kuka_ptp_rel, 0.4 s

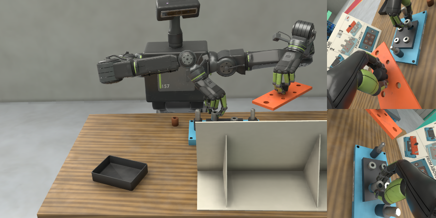R joints 106 5 -83 96 -94 66 -143, 389 162 86, -1 0 -100, 52 86 -1, 20, tips 15 29 124, 24 64 125, 6 65 125, -10 42 57, -22 42 51. L joints -3 94 40 103 115 -89 -25, 369 412 162, 9 7 -99, -71 70 -1, 13, tips 16 -31 123, 24 -60 125, 5 -60 125, -10 -43 56, -22 -41 51. Torso joints 243. Base. Camera 1757 111 780, -89 -9 -44, -7 100 -6

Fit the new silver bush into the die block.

R: PTP_REL {A1 -0.44, A2 -0.06, A3 -0.40, A4 0.14, A5 -0.43, A6 -0.34, A7 -0.13}
R: GRIP(5.4)
L: GRIP(0.0)
